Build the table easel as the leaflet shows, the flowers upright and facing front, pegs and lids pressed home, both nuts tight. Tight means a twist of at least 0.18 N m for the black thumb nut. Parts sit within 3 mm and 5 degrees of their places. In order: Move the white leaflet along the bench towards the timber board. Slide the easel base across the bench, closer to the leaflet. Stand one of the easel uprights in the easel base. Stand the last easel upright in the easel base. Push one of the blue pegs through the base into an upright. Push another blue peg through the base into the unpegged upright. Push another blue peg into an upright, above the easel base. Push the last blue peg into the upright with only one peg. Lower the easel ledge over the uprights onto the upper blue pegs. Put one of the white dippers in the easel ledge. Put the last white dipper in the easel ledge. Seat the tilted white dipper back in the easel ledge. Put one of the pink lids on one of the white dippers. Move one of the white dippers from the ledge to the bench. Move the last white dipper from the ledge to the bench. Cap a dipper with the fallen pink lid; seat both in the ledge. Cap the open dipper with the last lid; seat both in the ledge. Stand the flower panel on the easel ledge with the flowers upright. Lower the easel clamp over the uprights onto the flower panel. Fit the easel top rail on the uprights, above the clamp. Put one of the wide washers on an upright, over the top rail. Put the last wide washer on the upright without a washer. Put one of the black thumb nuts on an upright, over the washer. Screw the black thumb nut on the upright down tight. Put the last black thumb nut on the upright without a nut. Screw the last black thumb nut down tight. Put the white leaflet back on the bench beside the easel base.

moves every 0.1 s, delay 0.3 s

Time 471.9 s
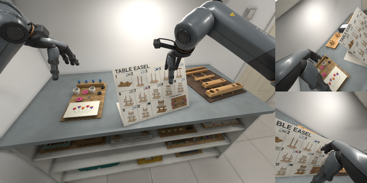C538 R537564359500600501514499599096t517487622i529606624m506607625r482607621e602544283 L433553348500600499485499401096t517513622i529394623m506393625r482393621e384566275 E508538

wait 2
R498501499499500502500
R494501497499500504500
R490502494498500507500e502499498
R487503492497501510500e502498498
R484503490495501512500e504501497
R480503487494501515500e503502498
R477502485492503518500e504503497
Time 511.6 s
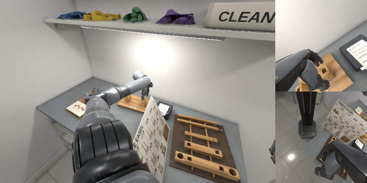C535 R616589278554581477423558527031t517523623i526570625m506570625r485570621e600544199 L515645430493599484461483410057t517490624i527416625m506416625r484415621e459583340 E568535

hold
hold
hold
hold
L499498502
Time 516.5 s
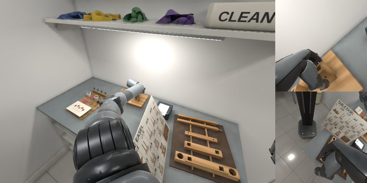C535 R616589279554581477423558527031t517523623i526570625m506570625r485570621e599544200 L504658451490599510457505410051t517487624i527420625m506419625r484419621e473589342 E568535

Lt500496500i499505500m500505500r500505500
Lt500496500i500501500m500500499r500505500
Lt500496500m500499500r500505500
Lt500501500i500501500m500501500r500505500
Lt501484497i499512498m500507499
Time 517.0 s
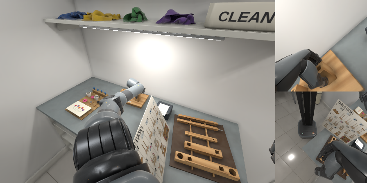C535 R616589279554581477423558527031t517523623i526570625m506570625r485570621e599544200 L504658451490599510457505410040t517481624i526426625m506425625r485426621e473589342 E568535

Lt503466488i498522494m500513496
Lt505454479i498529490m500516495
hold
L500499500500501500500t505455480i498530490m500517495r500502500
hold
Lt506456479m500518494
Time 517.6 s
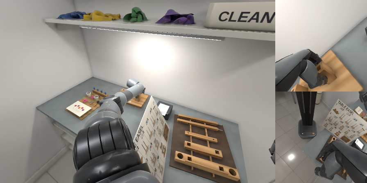C535 R616589279554581477423558527031t517523623i526570625m506570625r485570621e599544200 L504658451490599510457505410034t517477623i526427625m506425625r486432621e473589342 E568535

hold
L499499498
L499499496500500500500
L497500493
L496499490500499500500e481499494
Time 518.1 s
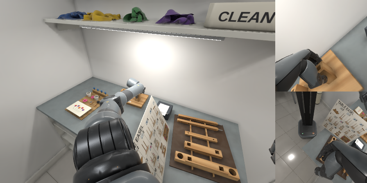C535 R616589279554581477423558527031t517523623i526570625m506570625r485570621e599544200 L504658451490599509457504410034t517476623i526426625m506425625r486434621e473589342 E568535

L495499486e476498492
L494499483500499500500e474499492
L493499483500498500500
L493499483
L493499483500498500500t512457480m500521493
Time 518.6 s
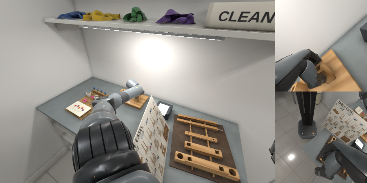C535 R616589278554581477423558527031t517523623i526570625m506570625r485570621e599544199 L502658446489599509458504409034t514475623i526426625m506424625r486434621e465589340 E568535

L493499483500497500500
L493499483
L493499483499497500500t515457480m500522493
L493499483499496500500
L493500483t517457480m500523493
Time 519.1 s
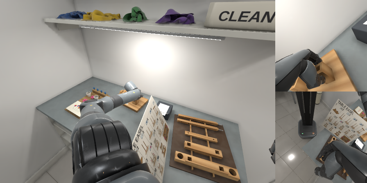C535 R616589278554581477423558527031t517523623i526570625m506570625r485570621e599544199 L499658438489599510460505408034t510475622i526428625m506422625r486434621e454589335 E568535

L492500483500496500500
L492500483t518457480
L492500483499496500500
L493500482499496500500t519457479
L493500482500495500500
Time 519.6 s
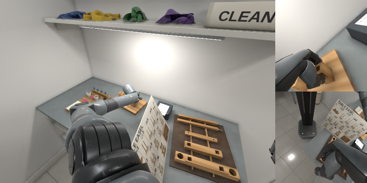C535 R615589278554581477423558527031t517523623i526570625m506570625r485570621e599544199 L496658431489599510462505408034t510475622i526428625m506422625r486434621e446589330 E568535

L492501482
L492502481499495500500
L492503480
L492502481499496499500t518457479i497530489
L492502481499495499500
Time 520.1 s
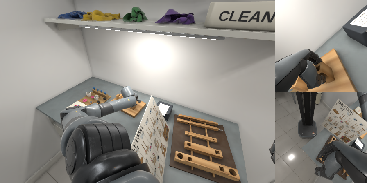C535 R615589278554581477423558527031t517523623i526570625m506570625r485570621e599544199 L493657423489599510465505407034t512475623i526427625m506422625r486434621e440589325 E568535

L491504480499495500500
L491505479499495500500
L491503480499495500500e491501488
L492504481
L492504481499496500500
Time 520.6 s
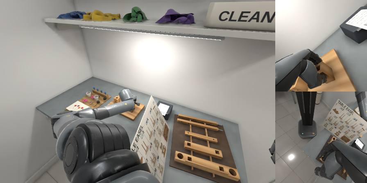C535 R615589278554581477423558527031t517523623i526570625m506570625r485570621e599544199 L490657415489599509468505406035t516475623i526426625m506421626r486434621e434590319 E568535

L492504481499495500500
L492503483t513459480i497533488m499524492
L493503485500496499500
L494503488
L497503491500497500500
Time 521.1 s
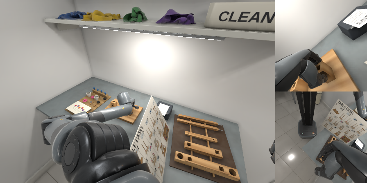C535 R615589278554581477423558527031t517523623i526570625m506570625r485570621e599544199 L487657407488599508471504404034t519474623i526425625m506421626r486434621e429590313 E568535

hold
Lt508459481
hold
hold
L498502497501497499500
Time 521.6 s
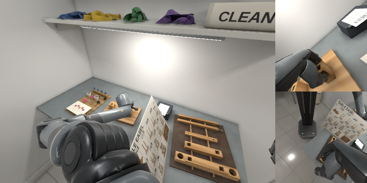C535 R616589279554581477423558527031t517523623i526570625m506570625r485570621e600544200 L486657404488599507473503404034t521475623i526425625m506422625r486434621e428590310 E568535

L498502496501495499500
L498503495501493500500
L498503495501492500500
L498503495501493500500
L497503495501494499500
L498502496501495499500
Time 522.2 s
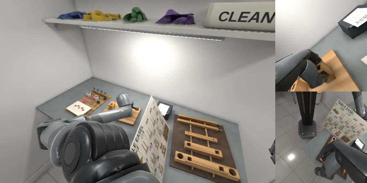C535 R616589278554581477423558527031t517523623i526570625m506570625r485570621e599544199 L486657403488599507477503403034t519475623i526425625m506422625r486434621e428591309 E568535

hold
hold
Lt508468488i498525493m500519495
Lt503489498i499509499m500507499
Lt500501500i500499500m500499500r500499500
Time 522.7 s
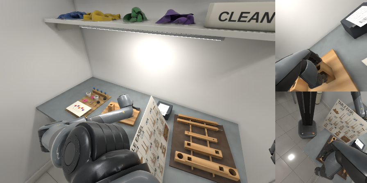C535 R616589278554581477423558527031t517523623i526570625m506570625r485570621e599544200 L486657403488599506482504402034t518475623i526426625m506421626r486434621e429593309 E568535

L498503498t500501500i500499500m500499500r500498500
Lt501501500i500499500m500498500r500497500
Lt501502500i500499500m500499500r500497500
Lt500507500i500496500m500496500r499493500
Lt499515500i501490499m500491499r499486500
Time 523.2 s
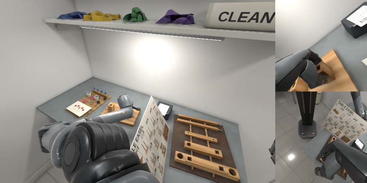C535 R616589279554581477423558527031t517523623i526570625m506570625r485570621e599544200 L485658403488599506484504401039t517477623i526423625m506419626r486433621e429593308 E568535

Lt499512500i501493499m500493498
Lt499506501i500498500m500498499
Li500502500m500503500
Lm500505500
Lt500499500m500505500
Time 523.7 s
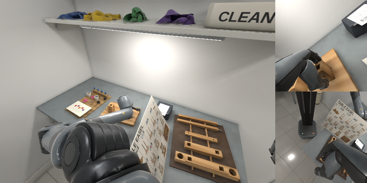C535 R616589279554581477423558527031t517523623i526570625m506570625r485570621e600544200 L485658402488599507485505401059t517489623i527415625m506411625r484419621e429594308 E568535

Lm500503500
hold
L500499500
L500497500
L501494499
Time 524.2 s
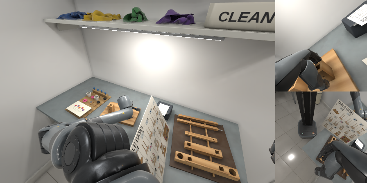C535 R616589279554581477423558527031t517523623i526570625m506570625r485570621e600544200 L485658402488599507485505401056t517489624i527417625m506417625r484417621e429594308 E568535

L502488499
L503480499
L507472502498502500500e496484511
L513466506496503501500t500498500i500503500r500503500
L521461511493505501500t500492500i499508500r501508500
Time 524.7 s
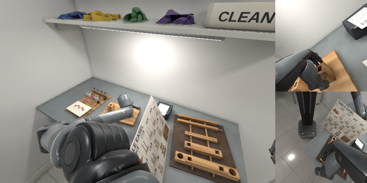C535 R616589279554581477423558527031t517523623i526570625m506570625r485570621e600544200 L486654402488599507485505401056t517489624i527417625m506416625r484417621e428593308 E568535

L529460515491507500500t500489500i499512500r501511500
L538466515489508501500t500490499i500505499m500505499r500504500
L546474513489509502500t500501500i500501500m500503500r500501500
L551487508490508502500t500498500i500502500m500507500r500502500e536483538
L554498503492505503500
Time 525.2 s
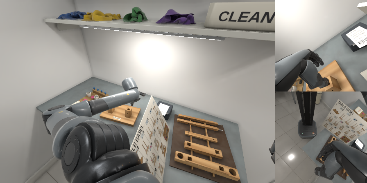C535 R616589279554581477423558527031t517523623i526570625m506570625r485570621e600544200 L497635407487599496475493403043t517481624i526426625m506417625r485426621e431583319 E568535

L555506499495503503500m500505500r500503500
L556511496497502502500m500505500
L556513493498501501500t501487497i499508498m500504499
L556512492500500501500t502472492i499516496m500507498
L557511491t500502500i500498500m500501500
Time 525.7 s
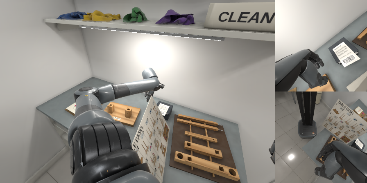C535 R616589279554581477423558527031t517523623i526570625m506570625r485570621e599544200 L525633409480596482466476409035t517478624i526429625m506425625r485428621e451576339 E568535

L558510491502500500500
L558508490502500499500
L557507488503499498500i500497501
L556507486504499497500
L555508484504499497500
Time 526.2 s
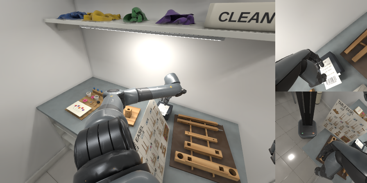C535 R616589279554581477423558527031t517523623i526570625m506570625r485570621e600544200 L556639404478596482466475409027t517473623i526430624m506429624r485429621e476583345 E568535

L554511481504499496500
L551514478505499494500
L547519475506499492500
L542522472507499491500
L535523472507499492500
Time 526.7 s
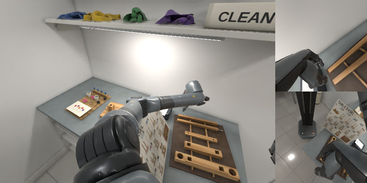C535 R615589279554581477423558527031t517523623i526570625m506570625r485570621e599544200 L587644395483598488467483407032t517477623i526429625m506429624r485429621e501590342 E568535

L529522474505499493500
L520521480503500494500
L513518486
L498500506499500501500 B500500500
hold
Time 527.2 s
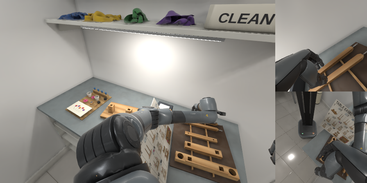C535 R616589279554581477424559527031t517523623i526570625m506570625r485570621e600545201 L608654383498600499468499405032t517477623i526429625m506429624r485429621e514597335 E568535

hold
hold
hold
L501504505e499497502
Le499493506
Le498491507
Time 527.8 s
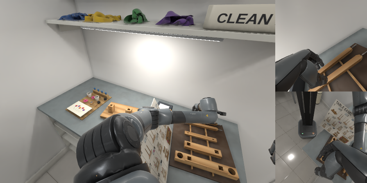C535 R616589279554581478423558527031t517523623i526570625m506570625r485570621e600545202 L607652385497600500468499405032t517477623i526429625m506429624r485429621e513598336 E568535

L499503503500500500500
hold
hold
hold
hold
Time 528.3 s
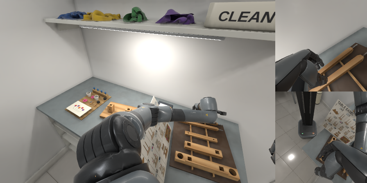C535 R615589278554581477423558527031t517523623i526570625m506570625r485570621e599544199 L607653384497600499468498405032t517477623i526429625m506429624r485429621e512594335 E568535

L500500501e500496503
Le499487508
L501499500e499481511
Le500478512
L500499500e500478511
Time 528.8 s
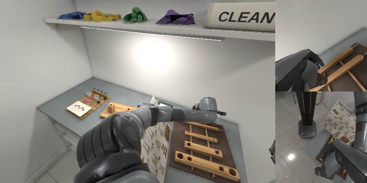C535 R615589279554581477423558527031t517523623i526570625m506570625r485570621e599544200 L607653384497600499468498405032t517477623i526429625m506429624r485429621e512594336 E568535

Le501478509
Le503479507
Le505476507
Le506476506
L500499500500500499500e504481504
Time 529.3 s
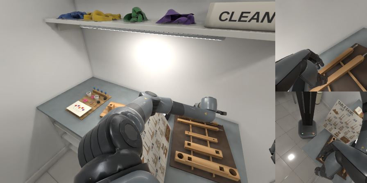C535 R616589279554581477423558527031t517523623i526570625m506570625r485570621e599544200 L607653384497600499468498405032t517477623i526429625m506429624r485429621e513583342 E568535

Le502490502
hold
hold
hold
L502502498
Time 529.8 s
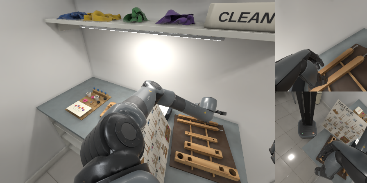C535 R616589279554581477423558527031t517523623i526570625m506570625r485570621e599544200 L607653384498600499468499405032t517477623i526429625m506429624r485429621e515573345 E568535

L503504495
L504507492500500499500
L505509491
L505508492501500499500
L504506495
L502503497
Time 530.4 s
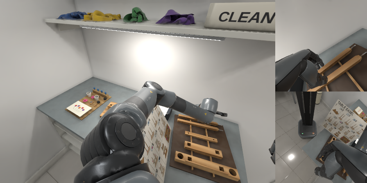C535 R616589279554581477423558527031t517523623i526570625m506570625r485570621e599544200 L608655382498600499468499405032t517477623i526429625m506429624r485429621e516574344 E568535

hold
hold
hold
L499503499
L499506499
L499510499499501499500
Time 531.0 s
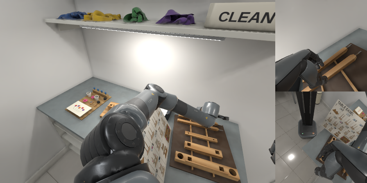C535 R616589279554581477423558527031t517523623i526570625m506570625r485570621e599544200 L610657379499600500468500405032t517477623i526429625m506429624r485429621e517576343 E568535

L499513499
L499516499499500500500
L499516498
L499514499e505503497
L500511499e504503497
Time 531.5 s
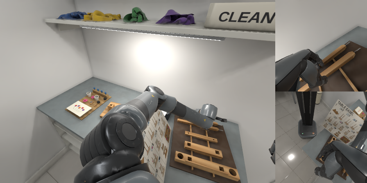C535 R616589279554581477423558527031t517523623i526570625m506570625r485570621e600544200 L609662379500600499467499405032t517477623i526429625m506429624r485429621e517578342 E568535

L500507500
L500505500
hold
hold
hold
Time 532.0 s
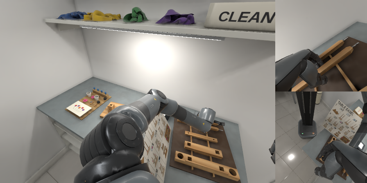C535 R616589279554581477423558527031t517523623i526570625m506570625r485570621e599544200 L609669379500600499467499405032t517477623i526429625m506429624r485429621e519581340 E568535

Lt500495500i500505500m500505500r500505500
hold
Li499505500m500505500r500505500
Lt500497500i499506500m500505500r500505500
Lt500497500m500505500r500505500
Li499506500m500505500r500505500
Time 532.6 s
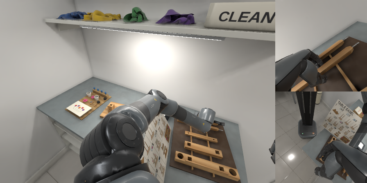C535 R616589279554581477423558527031t517523623i526570625m506570625r485570621e599544200 L609669379500600499468499405023t517473623i525433625m506433624r486433621e520581340 E568535

Lt500497500i499506500m500505500r500506500
Lt500501500i500502500m500505500r501506500
Lt500492498i500506498m500502499r501506500
Lt503473490i499515494m500505497r500504498
Lt505457479i498523489m500510495r500506497
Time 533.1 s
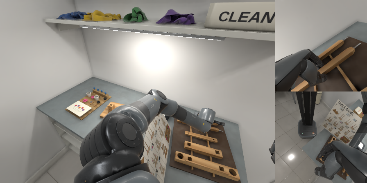C535 R616589279554581477423558527031t517523623i526570625m506570625r485570621e599544200 L609669379500600499468499405015t517472624i525440625m506440625r486440621e519581340 E568535

Lt506454475i498526486m500511494r501507497
Li498528486m500513494r501507497
hold
hold
L499498500
